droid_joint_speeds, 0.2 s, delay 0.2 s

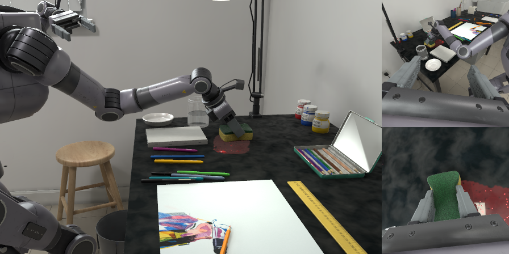R joints 50 -8 56 88 -26 -77 163, 551 -514 782, 55 -27 -79, -61 -77 -17, 43. L joints 53 25 -20 112 -80 82 -36, 399 50 1062, -1 -94 -33, -97 9 -23, 94. Torso joints 268. Camera -412 -1098 1158, 74 59 -32, 62 -78 0

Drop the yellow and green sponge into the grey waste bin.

[0.09, -0.11, -0.23, -0.17, -0.44, 0.04, 0.25, 0.56, 0.00, 0.00, 0.00, 0.00, 0.00, 0.00, 0.00, 0.00, 0.000]
